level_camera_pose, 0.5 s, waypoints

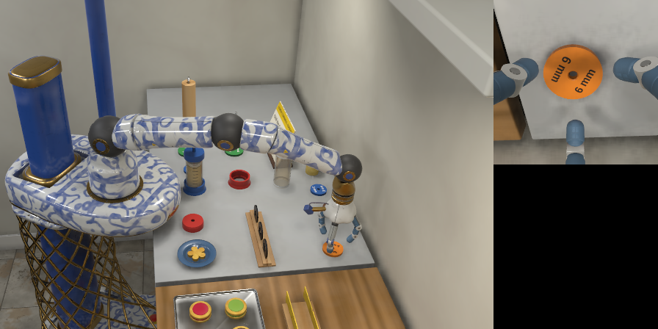R 302 1124 1207, 0 100 0, 40 0 92, 71, tips 0 -43 147, 38 21 147, -38 22 147. Base. Camera 1165, 3 59 81, 100 -4 0
R576781552500600500540500592071t500500500i500500500m500500500 B500500500

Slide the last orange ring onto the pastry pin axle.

R576788551500600500540500592071
